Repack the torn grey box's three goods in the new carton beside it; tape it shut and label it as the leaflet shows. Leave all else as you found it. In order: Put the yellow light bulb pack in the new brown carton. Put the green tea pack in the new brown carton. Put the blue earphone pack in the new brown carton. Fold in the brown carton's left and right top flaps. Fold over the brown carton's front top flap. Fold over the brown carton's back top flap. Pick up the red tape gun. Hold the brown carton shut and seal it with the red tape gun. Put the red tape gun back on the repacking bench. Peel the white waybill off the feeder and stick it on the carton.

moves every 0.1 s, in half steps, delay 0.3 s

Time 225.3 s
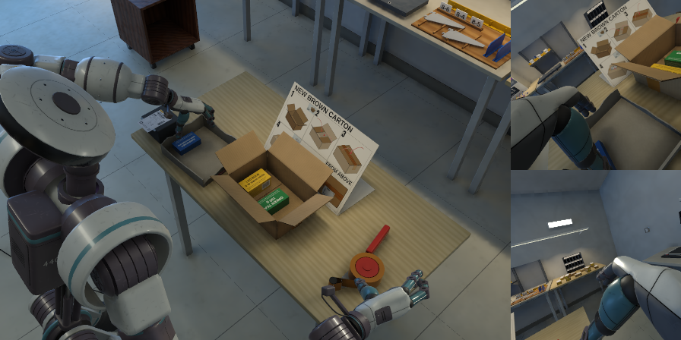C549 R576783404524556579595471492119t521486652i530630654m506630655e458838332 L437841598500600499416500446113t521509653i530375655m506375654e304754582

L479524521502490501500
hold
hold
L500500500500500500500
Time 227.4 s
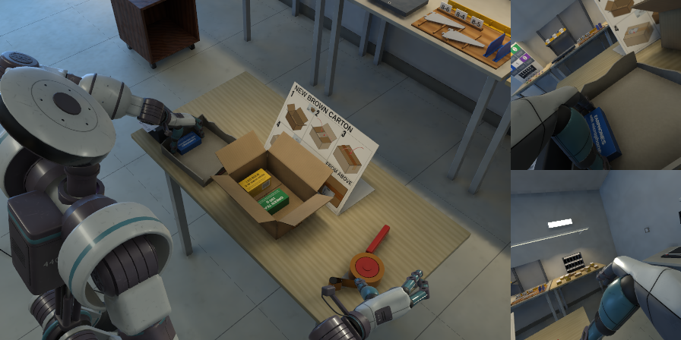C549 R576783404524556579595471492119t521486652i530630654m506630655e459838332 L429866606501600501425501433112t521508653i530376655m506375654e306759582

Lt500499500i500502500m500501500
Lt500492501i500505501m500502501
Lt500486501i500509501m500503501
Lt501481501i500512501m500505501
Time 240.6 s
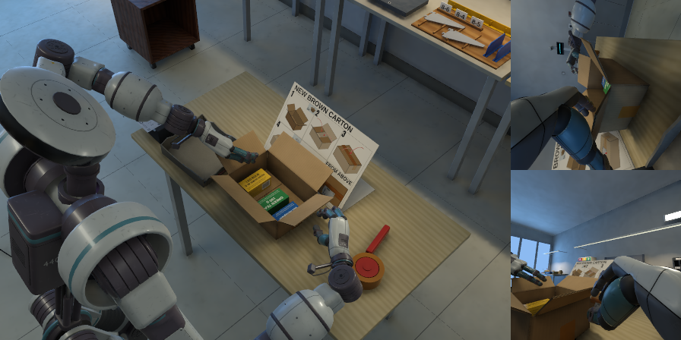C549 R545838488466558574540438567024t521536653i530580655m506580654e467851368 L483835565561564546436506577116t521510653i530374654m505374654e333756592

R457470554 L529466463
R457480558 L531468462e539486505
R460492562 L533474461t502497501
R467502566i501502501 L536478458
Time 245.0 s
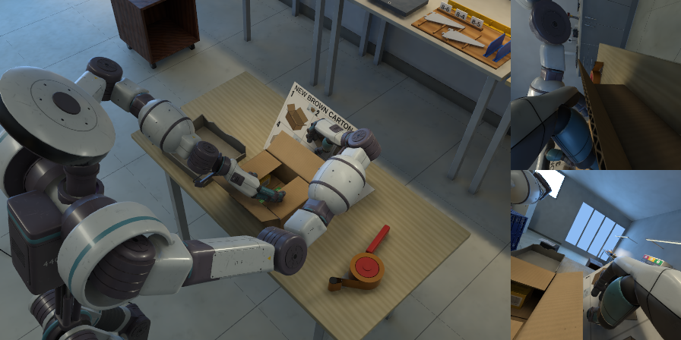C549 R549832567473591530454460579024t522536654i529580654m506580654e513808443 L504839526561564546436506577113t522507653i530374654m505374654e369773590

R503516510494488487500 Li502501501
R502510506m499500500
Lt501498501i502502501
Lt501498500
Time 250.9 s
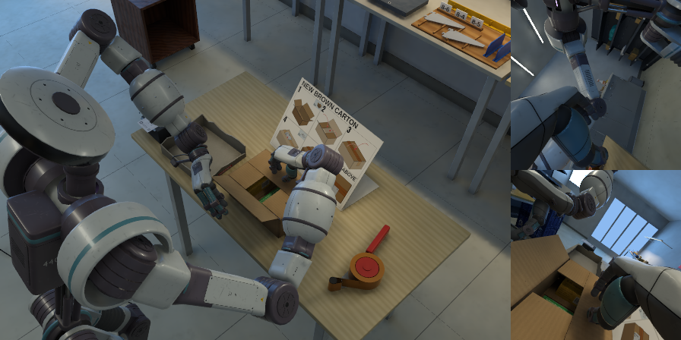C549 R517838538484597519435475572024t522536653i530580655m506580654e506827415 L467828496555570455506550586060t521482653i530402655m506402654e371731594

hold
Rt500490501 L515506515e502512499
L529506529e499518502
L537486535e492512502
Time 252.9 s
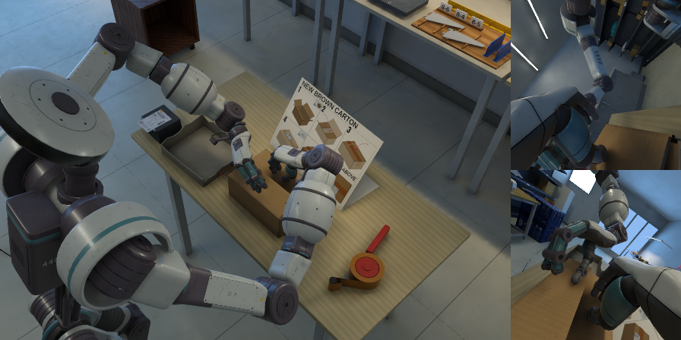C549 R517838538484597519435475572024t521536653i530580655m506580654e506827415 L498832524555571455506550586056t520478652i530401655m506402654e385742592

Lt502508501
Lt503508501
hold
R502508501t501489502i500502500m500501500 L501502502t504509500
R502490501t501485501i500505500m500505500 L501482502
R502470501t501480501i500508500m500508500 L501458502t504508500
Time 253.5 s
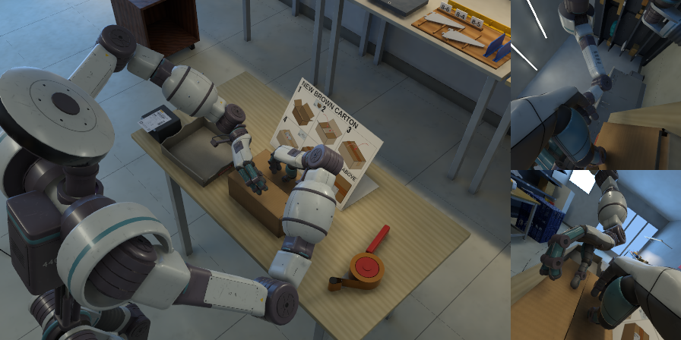C549 R517838538484597519435475572024t521536653i530580655m506580654e506827415 L499834524555571455506550586059t518481653i530401655m506402654e386744592

R502448501t501480499i500510500m500510500 L500436500t503505500
R500440500t500481499i500511500m500511500 L499426498498498501500
R501436498t500483498i500511500m500511500 L499420496492498502500t501501500e482458501
R503436497501504502500t500485498i500511500m500511500 L498418494485498504500t500498500e484466501
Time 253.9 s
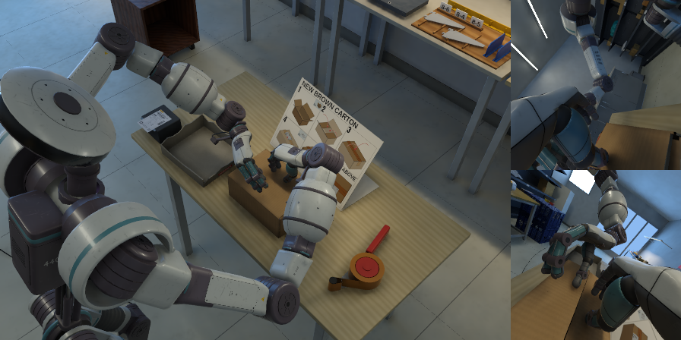C549 R517835538483597519435475572039t522525654i530584655m506585654e507827416 L499829524555571455506550586064t522486653i530401655m506402654e384741592

R511444488502508506500t500497499i500511500m500511500 L498424492475498507500t499495500e482488503
R517456479502514508500i500511500m500511500 L497436488467496509500t498494500e483510505
R525466470503520510500t500501501i500511500m500511500 L497440488463494509500e481520506
R529476464503524512500t500496501i500511500m500511500 L496440487463496509500e480522504
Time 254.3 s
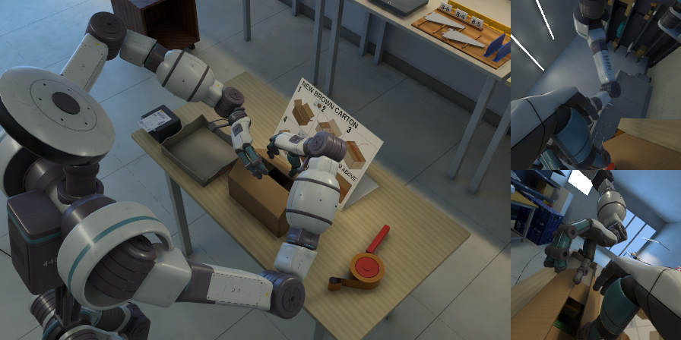C549 R518820538483597520436474572074t522503653i530598655m506598655e511822417 L499812524555569453504554584066t523488653i530401655m506402654e380732592

R532492459504528513500t500492501i500511500m500511500 L496444487463496509500e482524503
R533500457504528515500t500490500i500511499m500511500 L496444487463494509500e482524503
R533506457504528515500t500490500i500510500m500511500 L496448487461494509500e483526505
R534504459504530513500t500490499i500510499m500511500 L496448487461494509500e480526504
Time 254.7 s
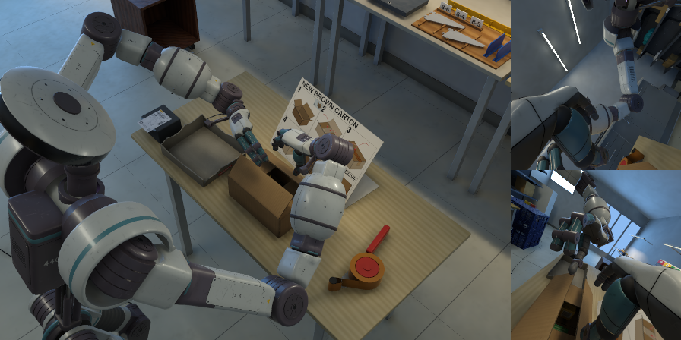C549 R522813532480595524449469580090t522502653i530612655m506612655e511823411 L498797521552559438496573568061t522483653i530401655m506402654e376734593

R532502459504530513500i500506499 L497454490463494509500e484530503
R532498459504528513500 L499456490462494507500e488530501
R530508460502528514500 L501472489463494509500
R531504462504528513500 L504476493463494509500
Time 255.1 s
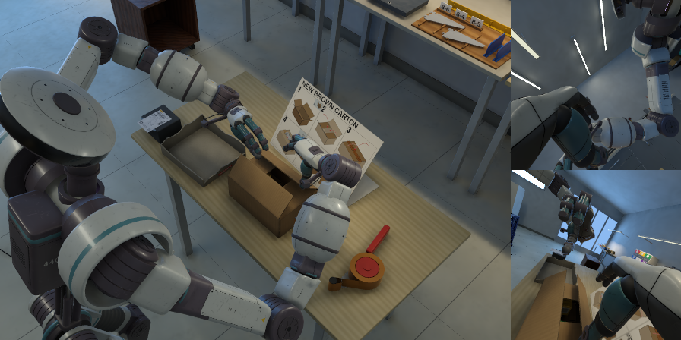C549 R530813523476592532471462588117t522490653i530627654m506626655e508828399 L497785517551545426488588545060t521482653i530401655m506402654e372739594

R529502463504528513500 L507486496463494509500
R527504463504528513500 L508494498463494509500
R527502465504528513500 L510500497463494509500
R525502466504528513500 L512504499463494509500e510550493
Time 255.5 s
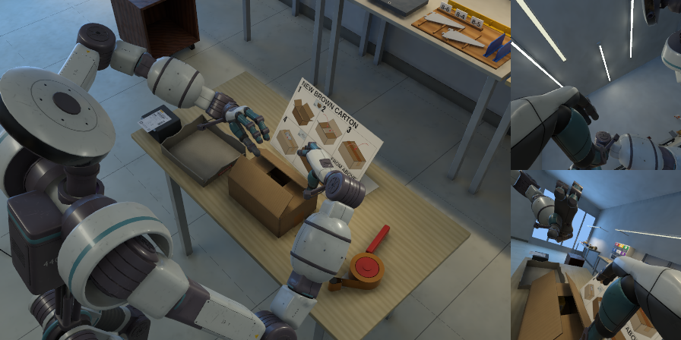C549 R536812515474588540495458590119t522487652i530630654m506630655e503832389 L497776515552528419480596520060t521482653i530401655m506402654e369745594

R525502466504528513500 L514508498463494509500e512546492
R526504467504530513500 L514508498463494509500e510546493
R524504468504530513500 L514508498463494509500e508550491
R522502469503528512500 L512506499463494509500e507548490
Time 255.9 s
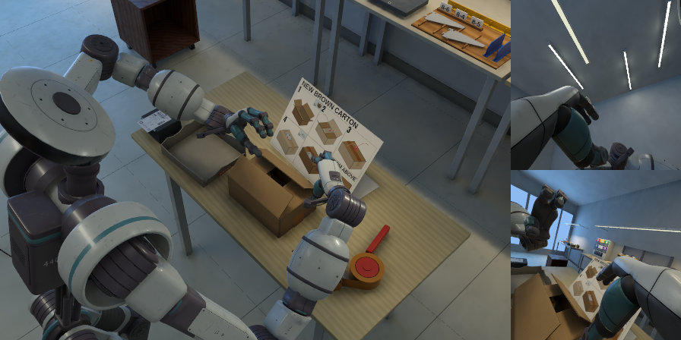C549 R543812507475583549522456587119t522487652i530630654m506630655e496837379 L500774514554506416472595489060t521482653i530401655m506402654e371757593

R524500468503528512500 L512506499465494508500e507544490
R523504466504528513500 L512508497465494510500e507546490
R523504466504528513500 L513508496464494511500e507546490
R522500469504528513500 L513504496463494509500e509544487
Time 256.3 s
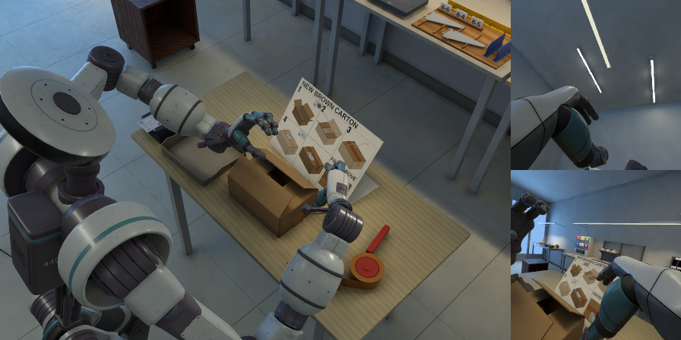C549 R548812501478580556542456580119t522487652i530630654m506630655e490840375 L503774514557489418467588466060t521482653i530401655m506402654e372765592

R522502469504530513500 L512504497465492508500e510542485
R524502468504530513500 L512506497465492510500e510542485
R524504468503528512500 L512504497464494511500e512542484
R524504468503528512500 L513504496463494509500e514540483
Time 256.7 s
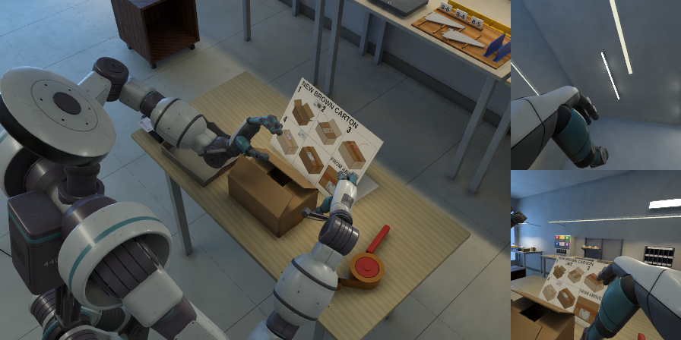C549 R553813494482576562562460567119t522487652i530630654m506630655e483844372 L506774514561473426463573443060t521482653i530401655m506402654e374774589

R524508468502530514500 L516504497465494508500
R523514466502530514500 L520504498465494510500
R525522466504528513500 L523504500464494511500
R525528466504528513500 L523502502463494509500
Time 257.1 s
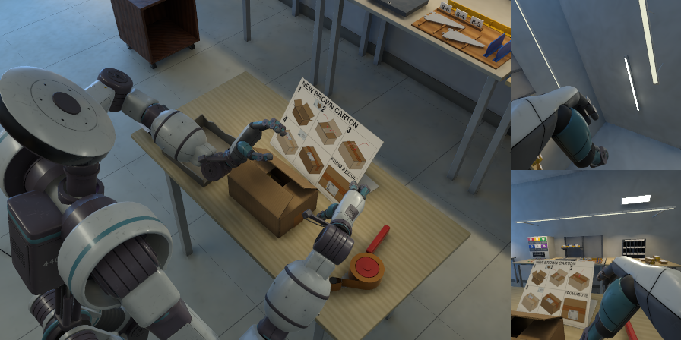C549 R559813487489573568579465550119t522487652i530630654m506630655e476848372 L509774514567459438461552424060t521482653i530401655m506402654e377783586

R527532465504528513500 L528502504465494510500e530528481
R527536463501528512500 L533500505465494510500e534524482
R529544463501530512500 L536502508464494511500e533526478
R529548463502530514500 L538502508464494511500e535526475
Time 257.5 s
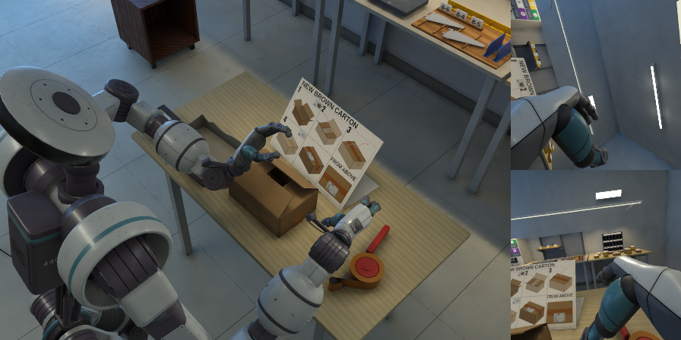C549 R565817480496570571591473531119t522487652i530630654m506630655e468852375 L514775515572449453462527412060t521482653i530401655m506402654e381791582

R529550463504530513500 L536500510465492510500e536522475
R529554463504530513500e470508503 L538500510465492510500e537520477
R529554463501528512500e481504485 L538500510464494511500e539518476
R531552462501528512500e482504495 L540500509464494511500e537518477
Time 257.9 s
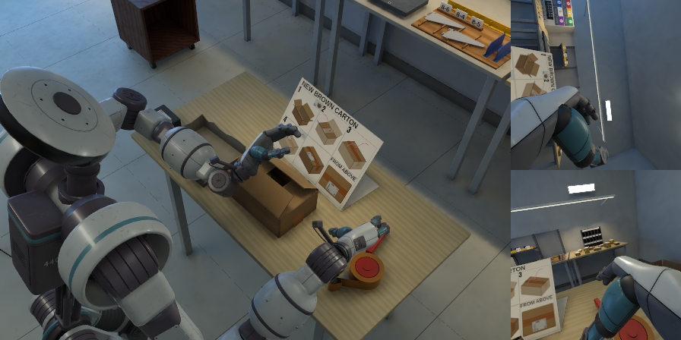C549 R572825472505568573598483510119t522487652i530630654m506630655e459855380 L522775517578444470464500407060t521482653i530401655m506402654e388796577

R529550463503526512500e487502491 L538498510465494510500e536516475
R524544468503524512500e491500490 L534498511467494509500e535510477
R520536475500520508500e491502505 L528500509475496507500
R514524483500514506500 L520498503483498505500
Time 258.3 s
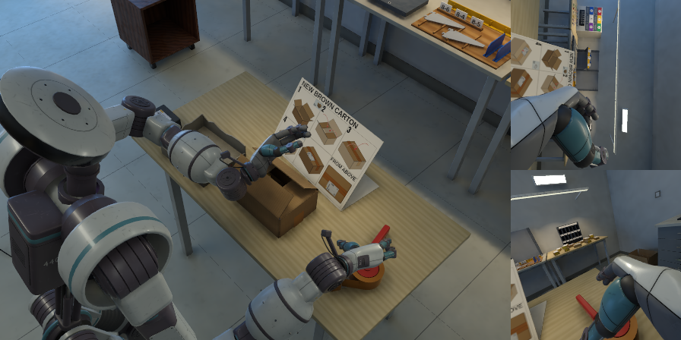C549 R579837463514567573599493488119t522487652i530630654m506630655e454857380 L530775521583445489469472409060t521482653i530401655m506402654e396800572

R506514492 L509500502490498503500
R502504499500502500500
R500498500
hold
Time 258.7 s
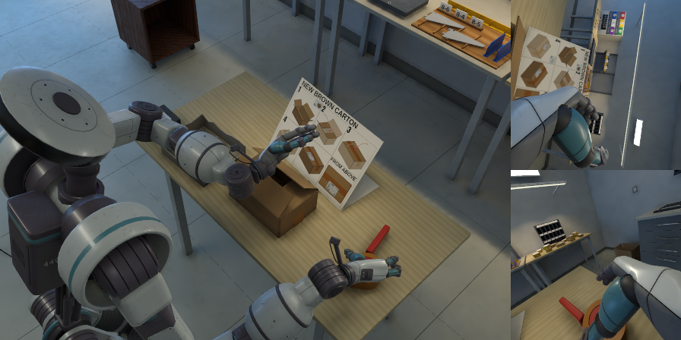C549 R583845457520567572596500474119t522487652i530630654m506630655e452857380 L537775523586448501473454415060t521482653i530401655m506402654e402802568

hold
hold
hold
L498500501
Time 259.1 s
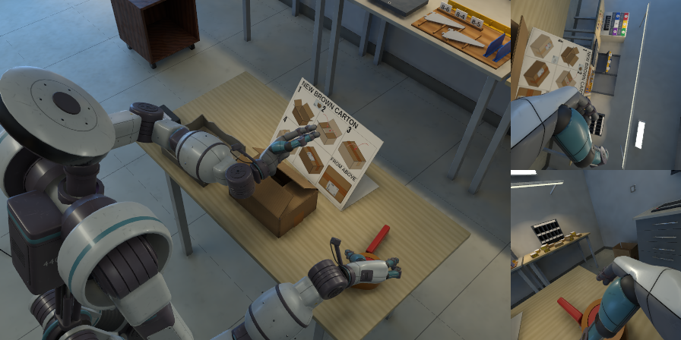C549 R583845457520567571596500473119t522487652i530630654m506630655e452857380 L537775523586449503474453416060t521482653i530401655m506402654e402802568

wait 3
Lt506497501i500496500m500499500
Lt537479498i501477498m500484503
Lt562451483i504451488m500452499
Lt560427461i506439475m500428485
Lt525417446i506451473m501431472
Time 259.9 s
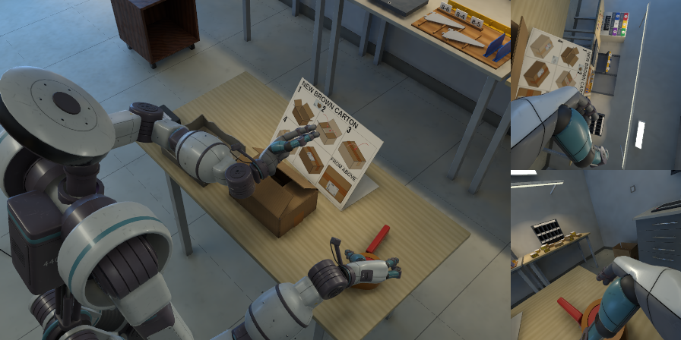C549 R583845457520567571596500473119t522487652i530630654m506630655e452857380 L537775523586449503474453416060t525481654i530399655m506401654e402802568

Lt492433452m501457473
Lt481462473i502488490
Lt489488492i500499499m500495495
Lt497499500i498520511m500511509
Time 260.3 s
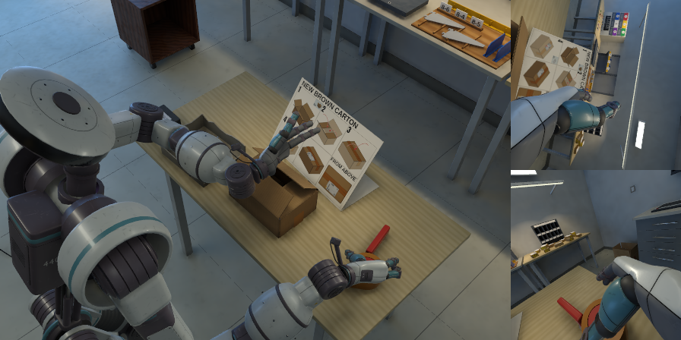C549 R583845457520567571596500473119t522487652i530630654m506630655e452857380 L537775523586449503474453416057t594411619i536338634m506331643e402802568

Lt503504503i497549515m500541520
Lt504506505i497561504m501564513
Lt506506503i498548493m501561500
Li499523492m500538493
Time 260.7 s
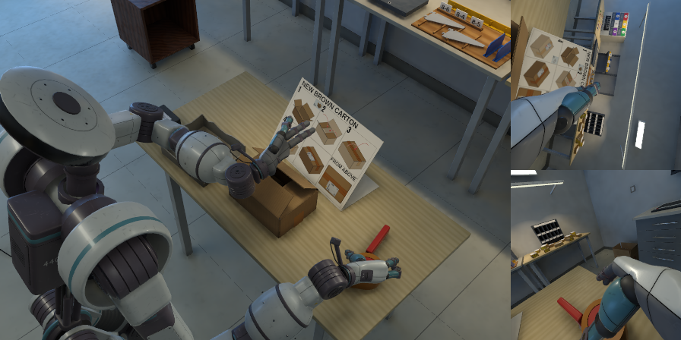C549 R583845457520567571596500473119t522487652i530630654m506630655e452857380 L537775523586449503474453416031t578375593i537333629m506315630e402802568

Li500508496m500516496
Lt501501502i500503498m500508497
hold
Rt500498499i500502499
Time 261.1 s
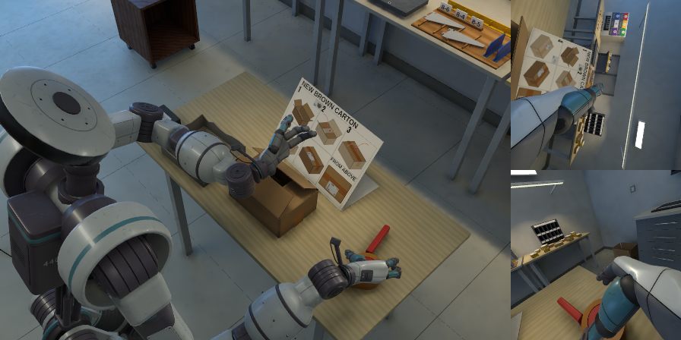C549 R583845457520567571596500473119t522487652i530630654m506630655e452857380 L537775523586449503474453416000t583381597i533397631m507389640e402802568

Rt500491497i500511495m500506497 Lt499500500m500501499
Rt498482491i500520488m500511492
Rt501476485i500526482m500521485
Rt501479483i500522482m500521483
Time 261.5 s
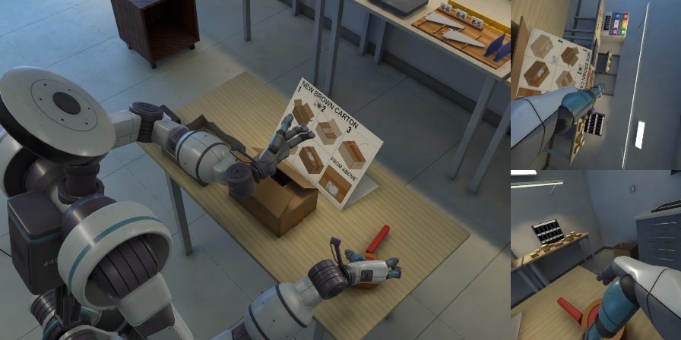C549 R583845457520567571596500473119t522486651i530629654m506630655e452857380 L537775523586449503474453416000t584382599i533400630m507394638e402802568

Rt500487488i500511489m500514488
Rt499493493i500506493m500511491
Rt499497496
hold
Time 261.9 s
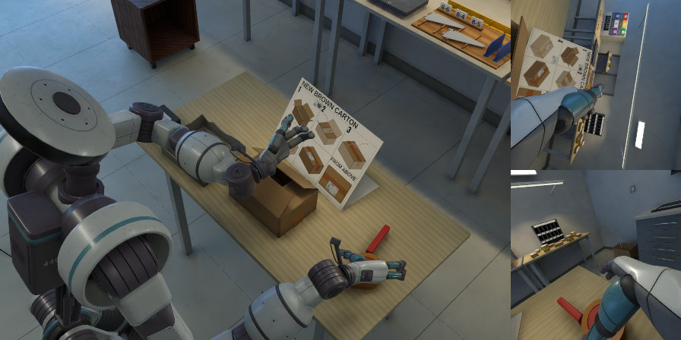C549 R583845457520567571596500473119t522462638i530653638m506650641e452857380 L537775523586449503474453416000t583382598i533400630m507395637e402802568

Rt500504501i500494505m500495504
Rt500507506i500490509m500491508
Rt500510510i500488511m500488511
Rt500511510i500489510m500488510
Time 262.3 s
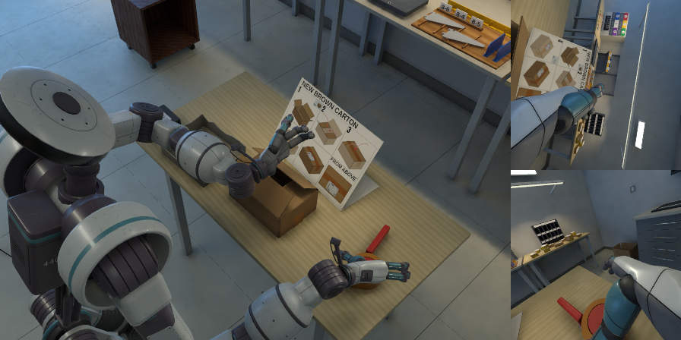C549 R583845457520567571596500473119t521455630i530659631m506660632e452857380 L537775523586449503474453416000t583382598i533400630m507395637e402802568

Rt500512508i500489508m500488509
Rt500509506i500489508m500489508
Rt500506503i500494504m500495503
Rt500504502i500494503m500495503
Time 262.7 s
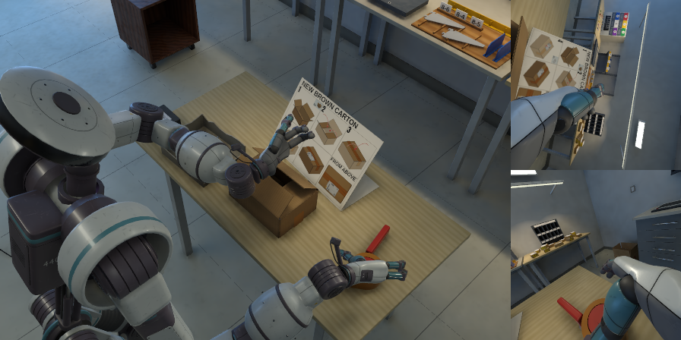C549 R583845457520567571596500473119t521465640i530647642m506648643e452857380 L537775523586449503474453416000t583382598i533400630m507395637e402802568

Rt500503501
Rt500504503i500498501m500497502
Rt500501501m500499500
Rt500507502i500492503m500495501
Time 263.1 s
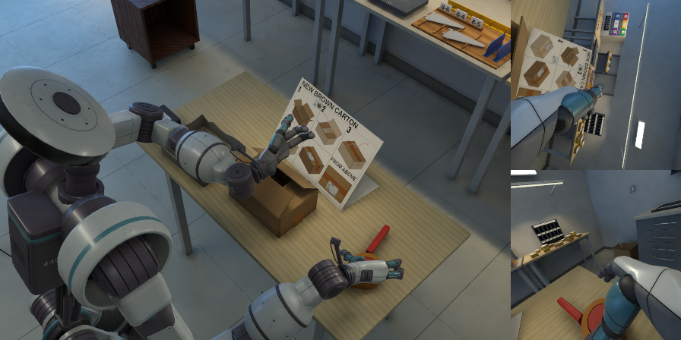C549 R583845457520567571596500473119t521475646i530637649m506638650e452857380 L537775523586449503474453416000t583382598i533400630m507395637e402802568

Rt500501500i500499500m500500501
Rt500503501i500499500m500501500
Rt500508503i500498501m500499500
Rt500500501i500502500m500501500
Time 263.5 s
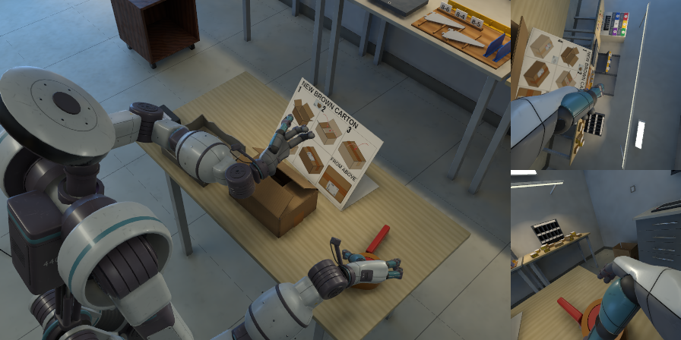C549 R583845457520567571596500473119t521480648i530634651m506635651e452857380 L537775523586449503474453416000t583382598i533400630m507395637e402802568

R500508500t501502501i500501500m500498501e503498489
R501518502t501495499i500504499m500501500e505494467
R501528502500502500500i500502499e505494465
R502530501 L500498500
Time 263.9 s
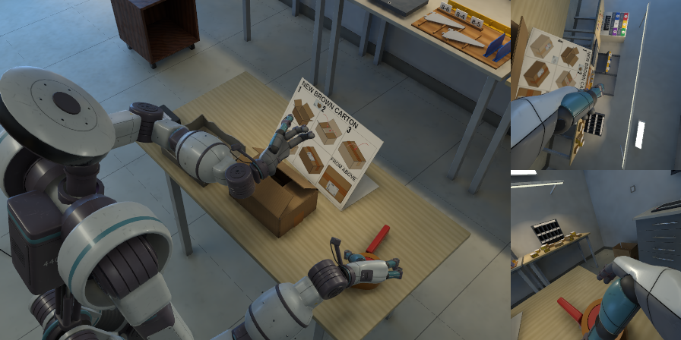C549 R583845457520567571596500473119t521486650i530631652m506634652e452857380 L537775523586449503474453416000t583382598i533400630m507395637e402802568

R501532502
R501530504
R501534502
R501538502
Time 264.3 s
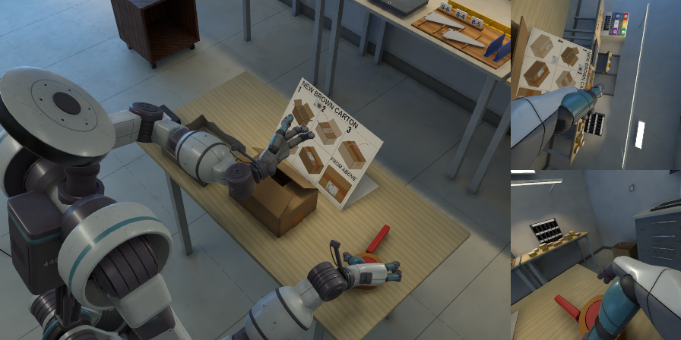C549 R584851457521567571596500472119t522481649i530635651m506635652e451857375 L537775523586449503474453416000t583382598i533400630m507395637e402802568

R500540500
R500538500500502500500
R500530500
R500514500
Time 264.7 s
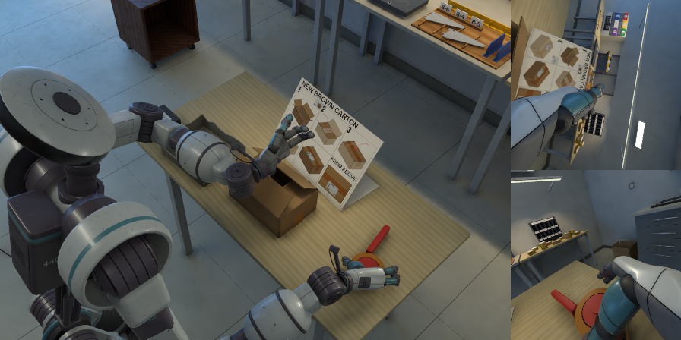C549 R584858458521567571596500472119t522481649i530635651m506635652e449857375 L537774523586449503474453416000t583382598i533400630m507395637e402802568

hold
hold
Rt500505502i500497502m500497502
Rt500508503i500494503m500493502
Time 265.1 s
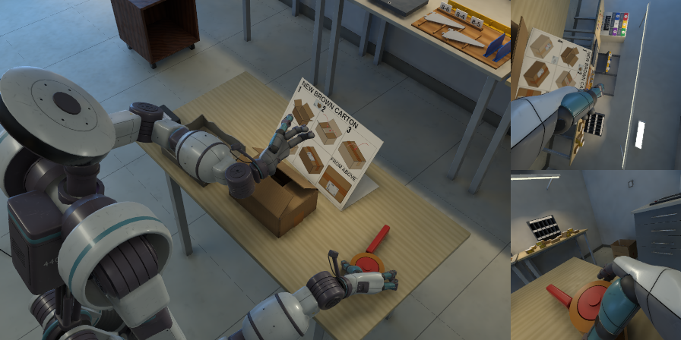C549 R584864458521567571596500471119t522481649i530635651m506635652e447858376 L537774523586449503474453416000t583382598i533400630m507395637e402802568

Rt500511504i500490504m500490503
Rt500499499i500489502m500489501
Ri500491501m500490500
Ri500492500m500490500
Ri500492500m500490500
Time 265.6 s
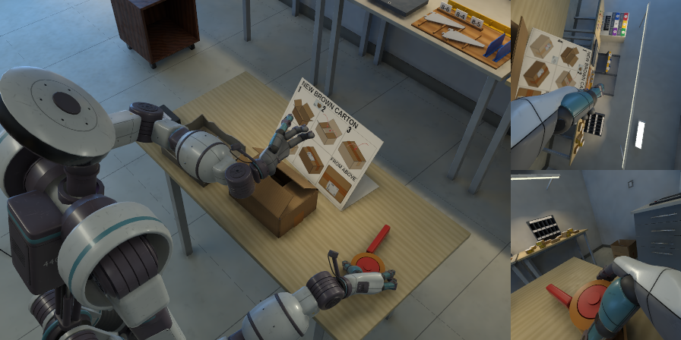C549 R584864458521567571596500471119t522486652i530629653m506629654e447858376 L537774523586449503474453416000t583382598i533400630m507395637e402802568

Rt500498499i500495500m500495500 L500500500
Ri500495500m500501500
Rt499503501m500499500
Rt500515504i500491501m500495500
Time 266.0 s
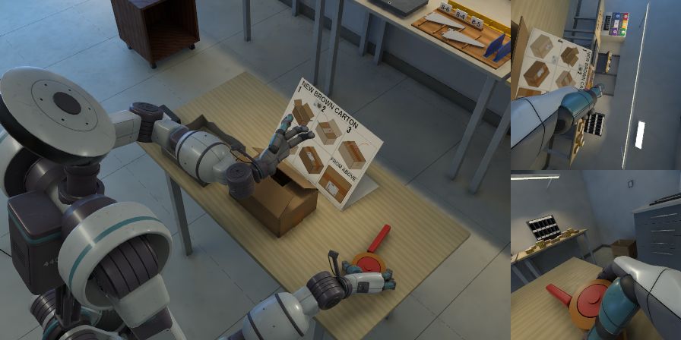C549 R584864458521567571596500471114t522483650i530617655m506617654e447858376 L537774523586449503474453416000t583382598i533400630m507395637e402802568

Rt500525505i500484501m500490500
Rt501526504i500483500m500490499
Rt500525504i500474498m500482498
Rt500529505
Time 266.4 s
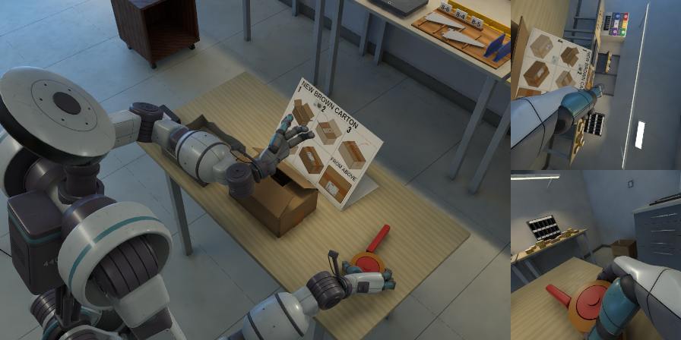C549 R584864458521567571596500471104t521488651i530612655m506613654e447858376 L537774523586449503474453416000t583382598i533400630m507395637e402802568

hold
Rt501532506
hold
hold
R500478500i499476499m500484499
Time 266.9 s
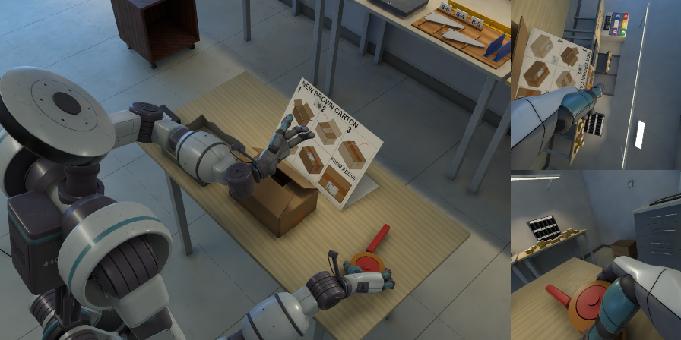C549 R584864458522567571596500471103t521487652i530610655m506612655e447858376 L537774523586449503474453416000t583382598i533400630m507395637e402802568

R500454500
R500424500
R495410504503498497500e526492495
R483414513511496486500e502498493
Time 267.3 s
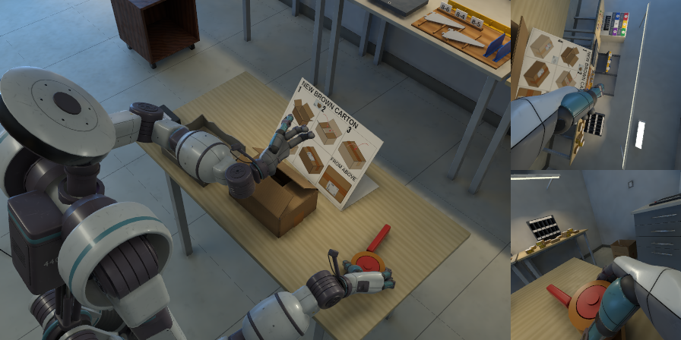C549 R584861458521567571596500471106t521486652i529612655m506613655e448858376 L537775523586449503474453416000t583382598i533400630m507395637e402802568

R473432522519494478500
R469448528522492475500e462506484
R470448532525492472500e470498463
R468454532525494472500e471498465
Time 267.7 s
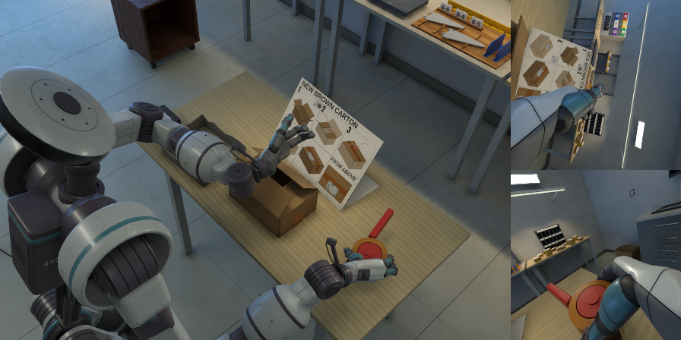C549 R582844460524562574596495473106t521487652i529613655m505614655e451857376 L537775523586449502474453416000t583382598i533400630m507395637e402802568

R467458530525492472500e468502482
R467454530525492470500e469504494
R470456532525492472500
R468456534525492472500
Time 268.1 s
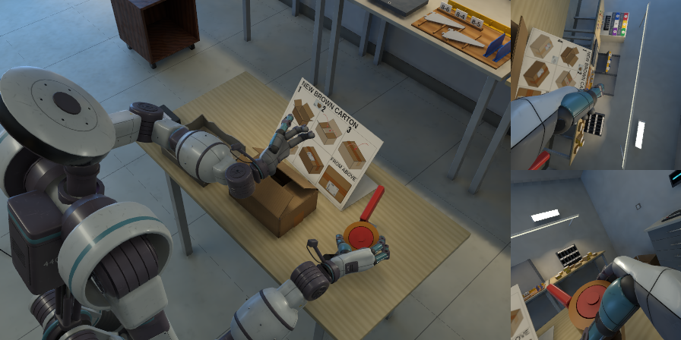C549 R575833467531543585595480476106t521487652i529612655m505614655e444857371 L537775523586449502474453416000t583382598i533400630m507395637e402802568

R470456532525494472500
R470458532525492472500t500533506i500474499m501482498
R472456533525492472500
R472456533523492472500
